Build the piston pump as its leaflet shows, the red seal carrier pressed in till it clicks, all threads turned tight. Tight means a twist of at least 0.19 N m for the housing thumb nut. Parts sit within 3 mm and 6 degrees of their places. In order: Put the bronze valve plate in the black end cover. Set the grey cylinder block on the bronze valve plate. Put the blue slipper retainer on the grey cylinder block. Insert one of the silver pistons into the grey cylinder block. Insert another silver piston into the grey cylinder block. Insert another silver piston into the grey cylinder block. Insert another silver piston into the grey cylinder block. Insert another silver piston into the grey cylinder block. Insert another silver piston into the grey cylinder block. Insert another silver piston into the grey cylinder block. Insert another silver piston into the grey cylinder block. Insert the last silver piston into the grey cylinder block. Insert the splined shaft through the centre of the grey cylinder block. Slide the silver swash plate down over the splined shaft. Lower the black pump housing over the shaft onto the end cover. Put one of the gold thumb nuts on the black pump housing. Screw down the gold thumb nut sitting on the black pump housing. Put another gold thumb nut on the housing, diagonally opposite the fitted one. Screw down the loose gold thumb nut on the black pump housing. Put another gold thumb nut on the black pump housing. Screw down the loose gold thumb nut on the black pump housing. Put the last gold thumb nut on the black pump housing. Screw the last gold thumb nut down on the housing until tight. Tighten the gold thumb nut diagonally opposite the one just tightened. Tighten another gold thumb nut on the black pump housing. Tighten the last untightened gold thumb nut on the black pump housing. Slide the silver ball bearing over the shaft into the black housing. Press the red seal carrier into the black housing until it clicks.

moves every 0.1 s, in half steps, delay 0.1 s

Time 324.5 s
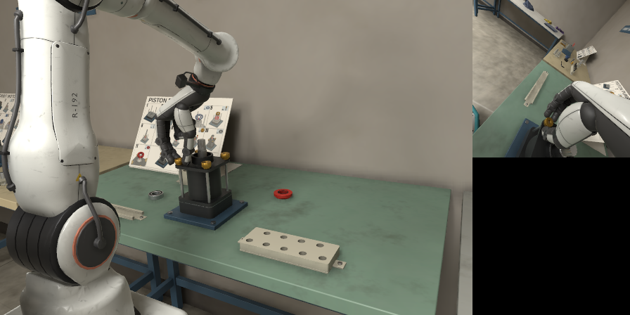C516 R460566484502600498418503556019t521547677i534588678m509588678r486557594l470556585e443472383

Rt500502499i500498499m500498499
Rt502517494i498492497m500490496r500500498l500500498
Rt503529489i497486495m499484494r500500496l501500496
Rm499486494r500500496l501501496
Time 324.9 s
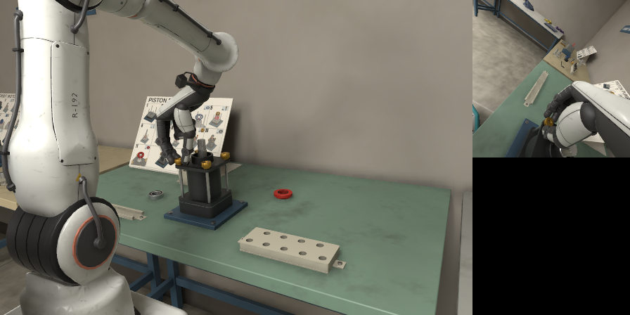C516 R460566484502600498417503556015t521550676i533586678m509587678r486557592l470556583e443473383

Ri498486495m499485494r500500496l501501496
R501498498500506500500t503529489i498486495r500500496l501501496
R501498498500516500500i498485495r500501496
R501498498501526498500t503530488m499485494r500501496l500501497
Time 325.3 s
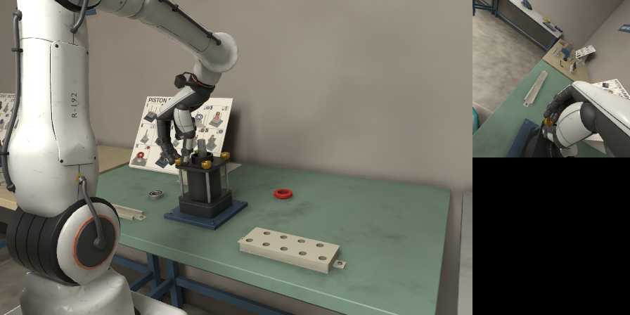C516 R460566484502600498421503561014t521550676i534585678m509586678r486558586l470557578e443472382

R501498498501534498500t504531487r500501496l500501497
R501496498500536500500t505532487i496485494m499485493r499501496l500501497
R501496498502536501500m500484493r499501496l500501497
R501496498501536498500t508535486i496483494m500482492r499501497
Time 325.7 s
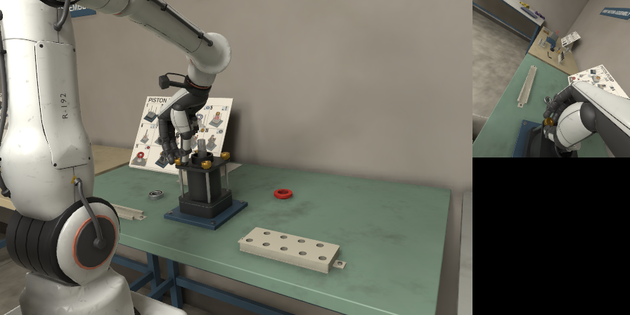C516 R460566484500600497439502579013t517551676i535584677m508586678r486559582l469558574e439471375

R503496499502536497500t510537484i496483493m500481491r500502498l500501498
R503496499501536498500t512537484m499480491
R503496499501534498500t514537484r500502499
R503496499501532498500t515537484
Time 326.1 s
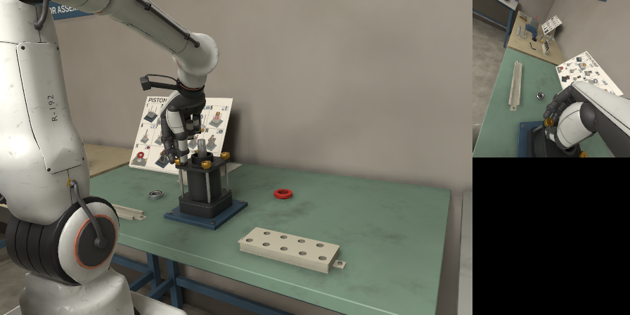C516 R460566484500600497462503592012t514552675i535583677m508586677r486560580l469559572e435471368

R503496499501528498500
R503496499501522498500
R504496500501516498500t517536484
R504496500499510497500
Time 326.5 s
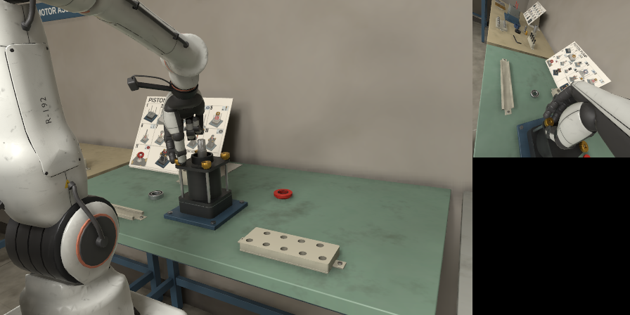C516 R459566484500600498478502597011t514552675i535582677m508587678r486561579l469559572e434471363

hold
Rt518536484i495483493m499479490
hold
Rt517533487i496485494m500481492
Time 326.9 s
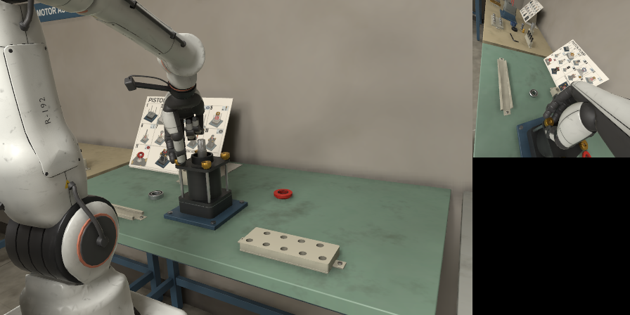C516 R459566484500600497479503598011t515552675i535582677m508587678r486561579l469559572e434472363

R506496501500498500500t508516496i498493498m500491497
R504498500500492500500t497500500i500499500m500501500
R504498500501476498500t497499500i500501500
R504498500501454498500t498499499m500502500
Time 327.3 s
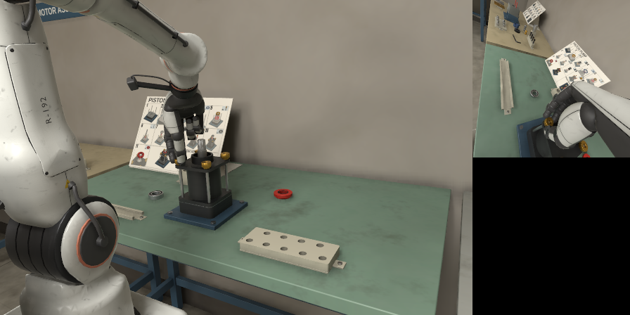C516 R459566484501600498470503595015t516549676i536584678m508588678r486561579l469559572e434471365

R504500500500440500500t499499499i499501499m500502500
R502502501499432502500t499497499i499502499m500504500
R502502501496422502500t503491501i499506500m501505500r500498506l501498505
R502500501496432502500t504493501i499507500m501503500r500498505l500498504
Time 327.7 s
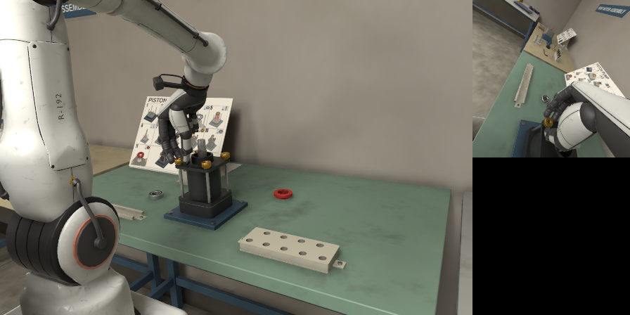C516 R460566484503600499427503569023t515546675i535589677m508592678r486560581l469559573e441472378

R500500500498464503500t505495501i499505501m501500500r500497510l501497508
R499500497i499501501l500499505
Rt502500501r500500505l500500504
Rt501500500r500500503l500500502
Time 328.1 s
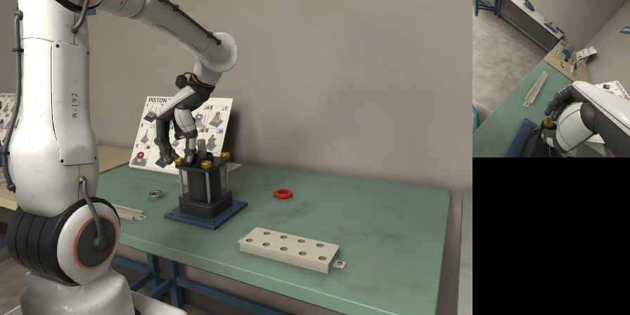C516 R460566484502600498417502556030t520541676i534593678m509592678r486557590l469556581e444473383

Rt501505500i500495500m500495500r500500504l501499504
Rt501506500i500493500r500499503
Rt501505500i500493500m500495500
Rt501504500i500493500m500494500
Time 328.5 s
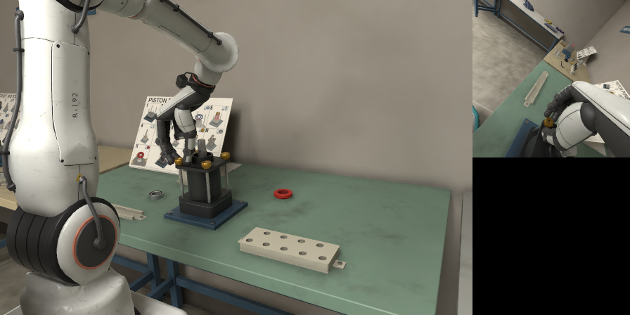C516 R460566484502600498417503556020t521546677i534587679m509588678r486557594l470555585e444473384

Rt500504500i500498499m500499500
Rt500504500
Rt501512496i498491497m500493496r500500498l500500499
Rt503526490i497483495m499485493r500500496l501500496
R501500498t505538483i496476492m499478490r500500496l501501496
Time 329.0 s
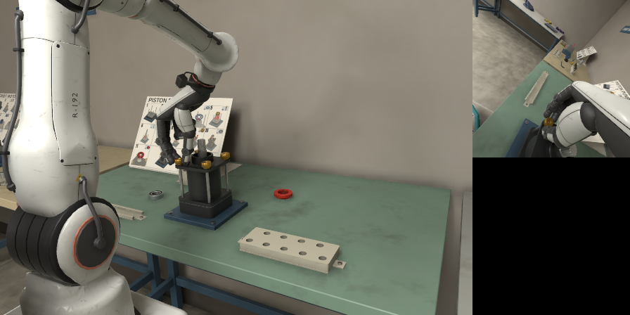C516 R460566484502600498417503556016t521549676i534585678m509586678r486557593l470555584e444473384

Ri496478492r500500496l501501496
R502498497501504498500t504535485i496480492m499481491r500500496l501501496
R502498497501514498500t504535485r500500496
R502498497500524500500t504537484i495479492m498480491r500501496l500501497
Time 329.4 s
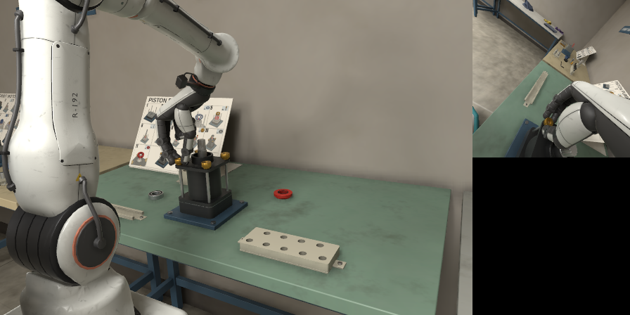C516 R460566484502600498419502559013t522549676i535583678m510585678r486557587l470557578e443472382

R502498497500532500500i495480492r500501496l500501497
R504498498501534498500r500501496l500501497
R504498498499536497500
R504498498499538497500t509537484r499501497l500501498
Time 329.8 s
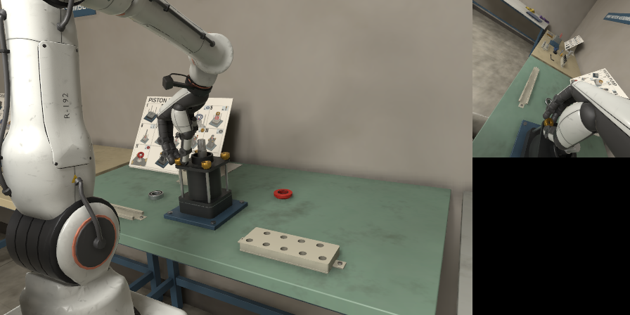C516 R460566484501600498434502576013t518550676i535582678m510586678r486558582l470558575e439471375

R504498498501538498500
R504498498501536498500
R505498499501534498500t513537484m498478490r500502499l500501499
R505498499499532497500
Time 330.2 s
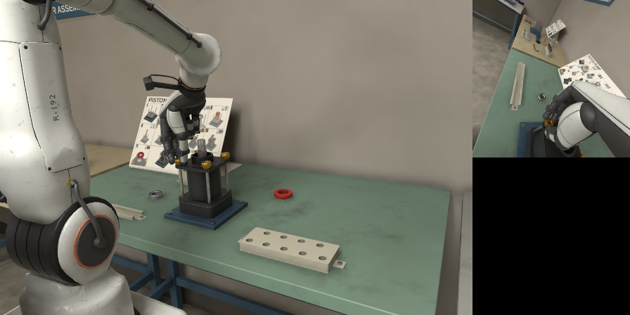C516 R459566484500600498457502590011t514550675i535580677m510586678r486558580l469559573e436471368

R507498500499530497500t517537484i495484493r500502499
R507498500499526497500
R508498498498520499500t519537484r499501499
R504498498500514500500t519536485i494480492
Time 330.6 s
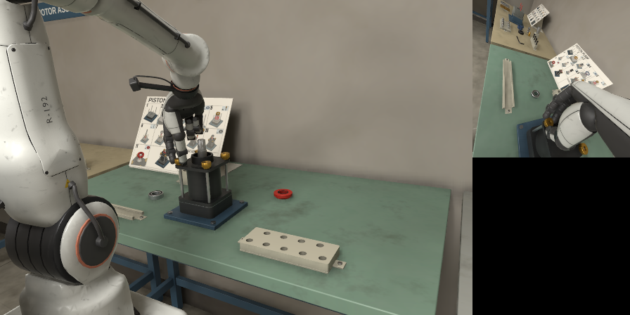C516 R460566484500600498475502597010t513551675i536582678m508585677r486560580l469560572e434471364

hold
Rt520536485
hold
Rt521537484i494479491
R504498498499500497500t513521493i496488496m500488495
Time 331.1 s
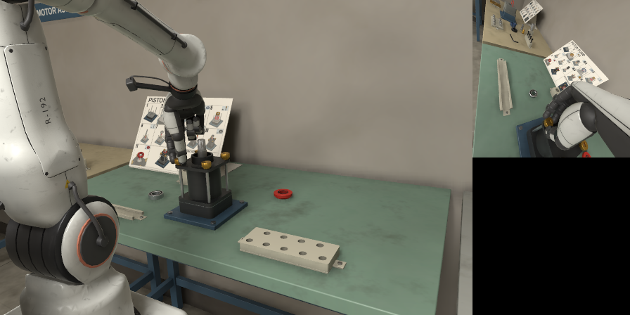C516 R460566484500600498478502598011t514551675i536582678m508585677r485561579l469560572e434471363

R504498498499496497500t501502500i500499500m500499500
R504498498498482499500t499499500i500501500m500501500
R505498499498462499500t499499500i500501500m500501500
R504500500500446500500t500498499i499501499m500501499
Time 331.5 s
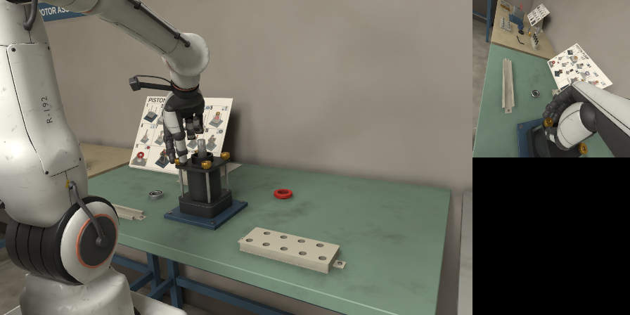C516 R460566484502600498463503593015t513550675i537585679m508587678r485561579l469560572e435471367

R502500501499434502500t500497499i499501499m500502499
R500500500499426502500t503492501i499507499m500507500r500498503l500499502
R503500499499426502500t505493501i499507499m500508500r500497509l501497507
R502500501498454503500t506495502i498506500m500504501r500499507l501498505
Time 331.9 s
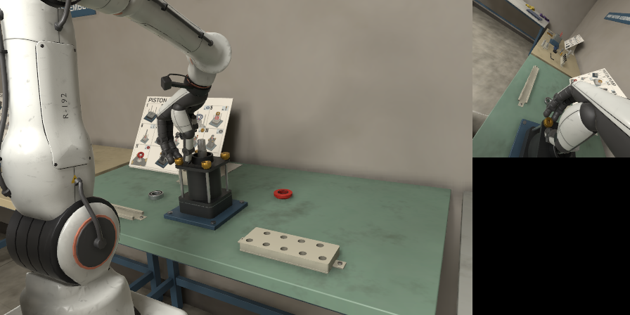C516 R460566484503600499422503562028t516543675i536591677m509593678r486558583l469558575e442472380

R500500500496484502500i498501500m500499500r500499504l501498507
Rt503499501i499499501r500500503l500500504
Rl500500502
Rt502504500i500498500m500497500r500499506l501499504
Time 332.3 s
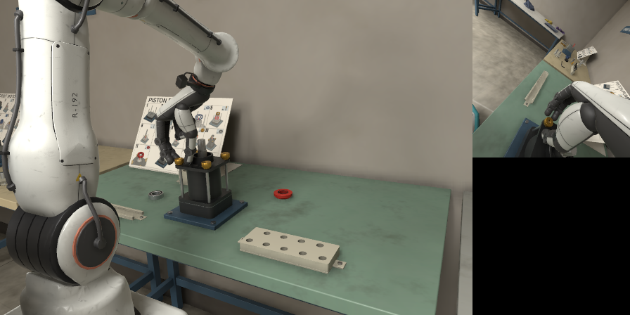C516 R460566484502600498417503556030t520541677i534592678m508593678r486558589l469557581e444473384

Rt501505500i500494500m500495500
Rt501505500
Rt500505500i500495500m500495500
Rt500504500i500499500m500495500
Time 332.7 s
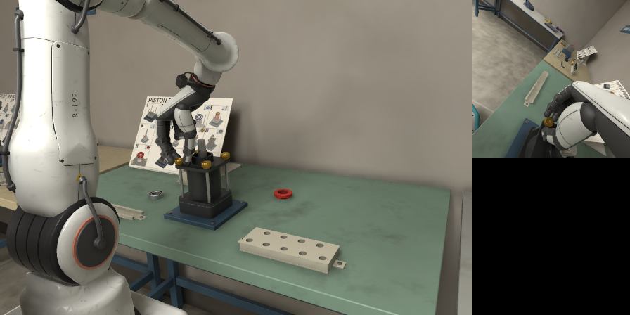C516 R460566484502600498417503556020t521546677i534587678m508588678r486557593l470555585e444473384

Rt500505500m501500500
Rt500501499i499498499m500499499
Rt502516495i498490497m500492496r500501498l501500498
Rt503530488i497483494m499484493r500500496l501501496
Rt504533487i497482494m499483493r500500496
